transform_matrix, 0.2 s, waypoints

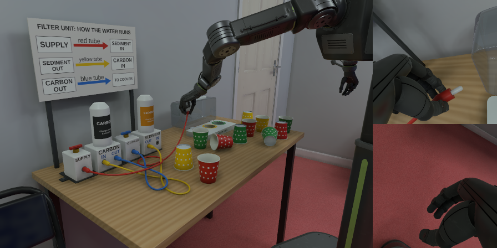R 344 -382 205, 0 42 -91, 0 -91 -42, 24, tips 13 21 105, 20 58 105, 5 58 105, -8 34 56, -18 32 50. L 510 459 138, 15 -4 -99, -44 -90 -4, 9, tips 13 -27 105, 21 -48 106, 6 -49 105, -8 -36 47, -18 -35 43. Base. Camera -587 967 418, 88 -40 -27, -42 -91 1
right matrix: 1.000 -0.004 0.002 0.344 -0.005 -0.906 0.424 -0.382 0.000 -0.424 -0.906 0.205; gripper: 0.024; thumb: 0.013 0.021 0.105; index: 0.020 0.058 0.105; middle: 0.005 0.058 0.105; ring: -0.008 0.034 0.056; little: -0.018 0.032 0.050
left matrix: 0.886 -0.438 0.153 0.510 -0.438 -0.898 -0.036 0.459 0.153 -0.036 -0.988 0.138; gripper: 0.009; thumb: 0.013 -0.027 0.105; index: 0.021 -0.048 0.106; middle: 0.006 -0.049 0.105; ring: -0.008 -0.036 0.047; little: -0.018 -0.035 0.043
base: 0.000 0.000 0.000

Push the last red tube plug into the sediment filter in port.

right matrix: 1.000 -0.004 0.002 0.344 -0.005 -0.905 0.425 -0.382 0.000 -0.425 -0.905 0.205; gripper: 0.025; thumb: 0.013 0.020 0.104; middle: 0.005 0.059 0.105
left matrix: 0.886 -0.438 0.153 0.509 -0.439 -0.898 -0.034 0.457 0.152 -0.037 -0.988 0.137; gripper: 0.000; thumb: 0.017 -0.045 0.099; index: 0.018 -0.037 0.102; middle: 0.005 -0.042 0.102; ring: -0.008 -0.035 0.047; little: -0.018 -0.034 0.043
base: 0.000 -0.001 -0.001
